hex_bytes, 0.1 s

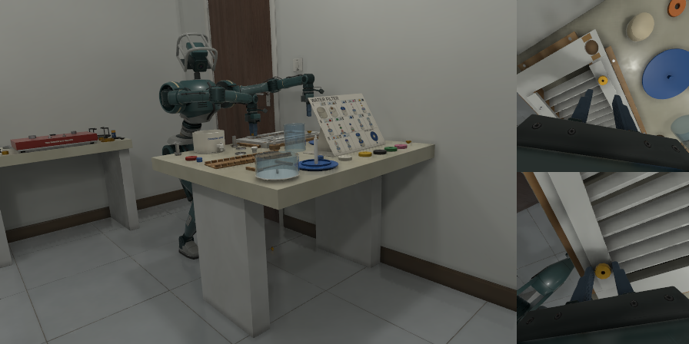R -45 262 2224, -1 100 0, 54 1 -84, 33. L 298 163 2216, 0 100 0, 1 0 -100, 36. Base. Camera 1055, -1 22 97, 100 6 0

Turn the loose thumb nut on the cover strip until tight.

800800800800800800B2A800800800800800800AB9800800800
